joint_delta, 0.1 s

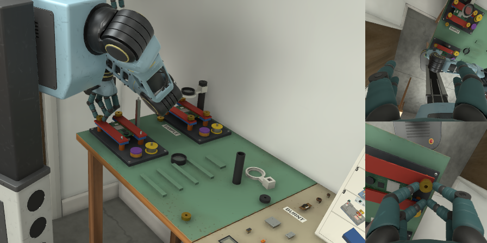R joints 39 3 -71 91 -142 100 165, 355 61 67, 0 0 -100, 3 100 0, 20, tips 19 -18 131, 19 18 131, -19 7 127, -19 -6 127. L joints 128 36 -97 104 -57 97 -22, 397 108 438, 0 0 -100, 0 -100 0, 112, tips 19 66 131, 19 -66 131, -19 -66 131, -19 66 131. Torso joints 755. Base. Camera -736 -825 759, 79 42 -45, 50 -86 8

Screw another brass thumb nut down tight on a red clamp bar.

R501499497499498499498504t500497500i500503500m500504500r500496500 B500500500
